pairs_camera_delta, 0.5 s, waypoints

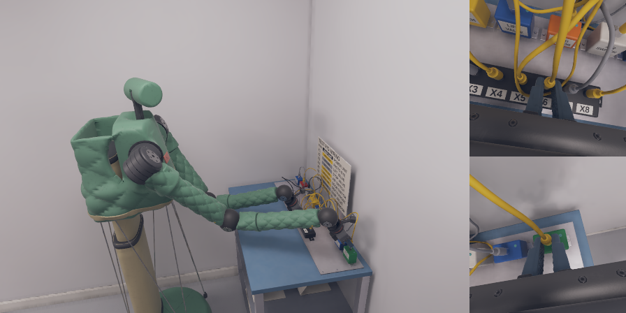R 549 413 1445, 62 67 40, 13 41 -90, 13. L 397 337 1720, 63 67 40, 13 42 -90, 14. Base. Camera 1135, -7 -90 -42

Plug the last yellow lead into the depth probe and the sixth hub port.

R: position x=+1 y=+18 z=+9 rotation rx=+0.3 ry=-0.1 rz=+0.1 grip=-13 | L: position x=+0 y=+17 z=+8 rotation rx=+0.0 ry=+0.0 rz=-0.1 grip=-14 | base forward=+0 left=+0 turn_left=+0.0
